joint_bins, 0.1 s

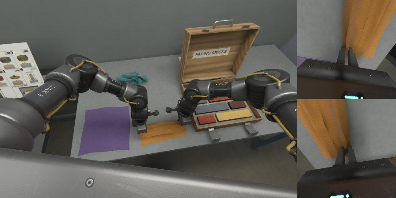R joints 69 13 -117 79 -55 -14 51, 471 -136 14, 0 0 -100, 96 27 0, 11. L joints 68 7 -120 89 -57 -21 97, 401 82 14, 0 0 -100, -96 -27 0, 10. Torso joints 934. Base. Head 7 57. Camera 118 9 777, 54 7 -84, 12 -99 0

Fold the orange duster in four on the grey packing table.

130 129 129 133 126 127 131 15 130 129 129 132 126 127 131 16 128 128 128 128 128 128
